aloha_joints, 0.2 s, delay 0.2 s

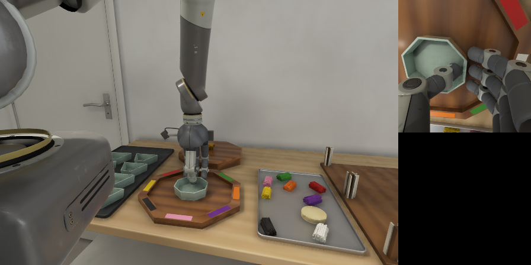R joints 49 47 29 111 -52 40 8, 502 -212 863, -4 0 -100, 98 -18 -4, 11, tips 0 -18 175, 30 13 177, 0 17 178, -30 15 178. Torso joints 833. Base. Camera -155 -222 1193, 96 -1 -27, -2 -100 -2
[0.861, 0.826, 0.508, 1.942, -0.900, 0.699, 0.143, 0.07, 0.000, -0.018, 0.175, 0.030, 0.013, 0.177, 0.000, 0.017, 0.178, -0.030, 0.015, 0.178, 0.833, 0.000, 0.000, 0.000]

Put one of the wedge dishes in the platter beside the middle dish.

[0.855, 0.790, 0.525, 1.948, -0.882, 0.717, 0.147, 0.09, 0.000, -0.019, 0.176, 0.030, 0.017, 0.178, 0.000, 0.017, 0.178, -0.030, 0.017, 0.178, 0.833, 0.000, 0.000, 0.000]
